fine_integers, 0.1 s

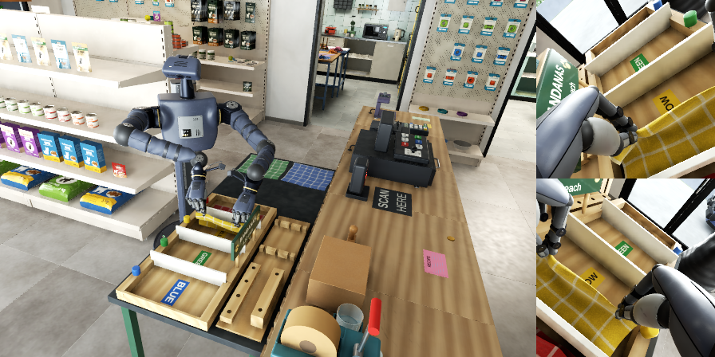R 612 -25 92, 10 14 -99, 89 -45 3, 0, tips 15 43 126, 16 53 126, 6 45 63, -10 43 56, -22 42 50. L 714 95 84, -3 -7 -100, -78 62 -2, 0, tips 17 -39 125, 22 -50 126, 7 -48 126, -10 -43 56, -22 -42 51. Base. Camera 1810 -199 929, -82 31 -49, 33 94 5
61150,-2467,9221,-26066,-16165,-2377,0,1519,4260,12569,1625,5339,12613,650,4474,6319,-1002,4322,5583,-2177,4185,5048,71444,9509,8439,13351,-27748,800,0,1663,-3906,12497,2224,-5001,12561,701,-4810,12601,-1049,-4277,5593,-2188,-4176,5106,0,0,0

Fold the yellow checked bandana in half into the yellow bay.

61620,-2883,8678,-26261,-16350,-2646,15,1798,6961,11503,2133,2796,11491,652,4467,6302,-1040,4277,5587,-2127,4150,5104,72032,9144,7824,13425,-27936,1311,0,1717,-6270,11462,1985,-3766,12049,460,-3605,11869,-1063,-4236,5619,-2137,-4147,5134,0,0,-3
